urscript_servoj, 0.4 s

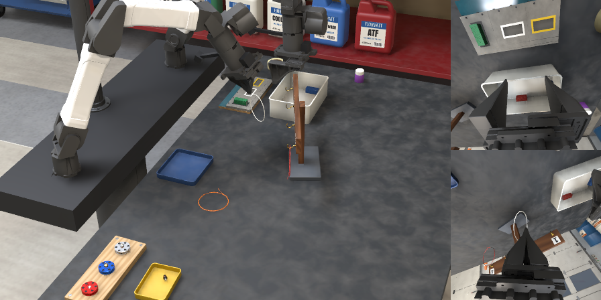R joints 45 26 79 46 102 63, 404 49 165, 48 18 -86, 26 90 34, 0. L joints 0 25 96 57 89 -4, 399 301 82, 5 -2 -100, 6 100 -2, 75. Camera 1064 -1514 1133, -35 75 -56, 92 40 -4
servoj([0.7892, 0.4510, 1.3786, 0.8078, 1.7867, 1.0915]) # right
rq_move(255) # right
servoj([-0.0077, 0.4308, 1.6699, 0.9945, 1.5461, -0.0648]) # left
rq_move(0) # left

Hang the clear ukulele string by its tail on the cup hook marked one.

servoj([0.8340, 0.4896, 1.3248, 0.7683, 1.8397, 1.3676]) # right
